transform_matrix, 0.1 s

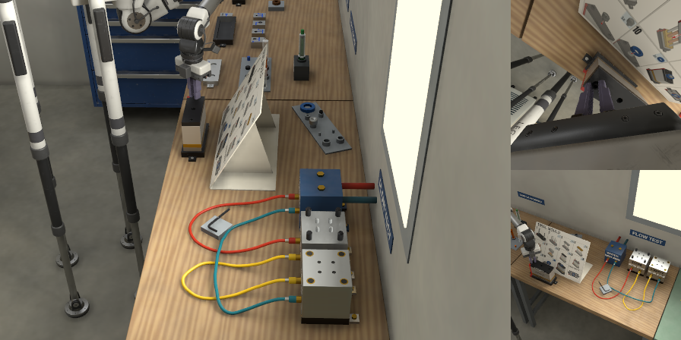R 352 -333 144, -1 1 -100, 51 -86 -1, 12. Base. Camera -67 -2181 1230, 25 76 -59, 95 -32 -1
matrix: 0.862 0.507 -0.005 0.352 0.507 -0.862 0.007 -0.333 -0.001 -0.009 -1.000 0.144; gripper: 0.012
base: 0.000 0.000 0.000

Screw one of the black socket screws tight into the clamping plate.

matrix: 0.915 0.402 -0.004 0.352 0.402 -0.915 -0.001 -0.334 -0.004 -0.001 -1.000 0.144; gripper: 0.000
